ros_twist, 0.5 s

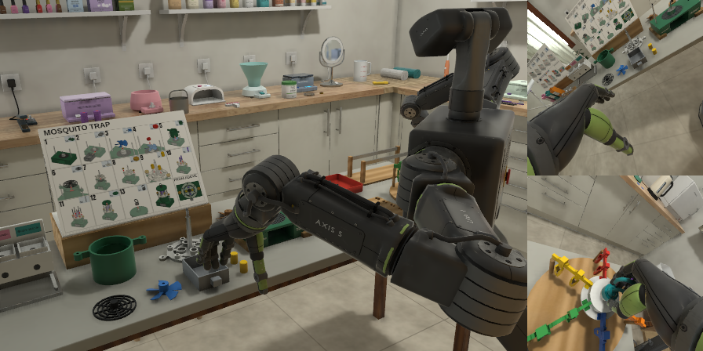R 174 -636 125, -1 0 -100, -82 -57 1, 25, tips 11 28 123, 22 69 125, 4 66 125, -12 63 122, -27 64 109. L 287 452 219, 0 0 -100, -94 35 0, 96, tips 15 12 123, 21 -106 124, 4 -106 125, -13 -107 122, -28 -104 102. Base. Camera -113 1055 646, 47 -82 -33, -87 -49 -2

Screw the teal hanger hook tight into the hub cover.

right_twist: {linear: {x: 0.003, y: 0.000, z: 0.000}, angular: {x: 0.01, y: 0.00, z: -0.17}}
right_gripper: {position: 0.010}
right_thumb: {thumb_x: 0.004, thumb_y: 0.004, thumb_z: -0.002}
right_index: {index_x: 0.000, index_y: 0.000, index_z: 0.000}
right_middle: {middle_x: 0.000, middle_y: 0.000, middle_z: 0.000}
right_ring: {ring_x: 0.000, ring_y: 0.000, ring_z: 0.000}
right_little: {little_x: 0.000, little_y: 0.000, little_z: 0.000}
left_twist: {linear: {x: 0.000, y: 0.001, z: 0.000}, angular: {x: 0.00, y: 0.00, z: 0.00}}
left_gripper: {position: 0.096}
left_thumb: {thumb_x: 0.000, thumb_y: 0.000, thumb_z: 0.000}
left_index: {index_x: 0.000, index_y: 0.000, index_z: 0.000}
left_middle: {middle_x: 0.000, middle_y: 0.000, middle_z: 0.000}
left_ring: {ring_x: 0.000, ring_y: 0.000, ring_z: 0.000}
left_little: {little_x: 0.000, little_y: 0.000, little_z: 0.000}
cmd_vel: {linear: {x: 0.000, y: 0.000}, angular: {z: 0.000}}
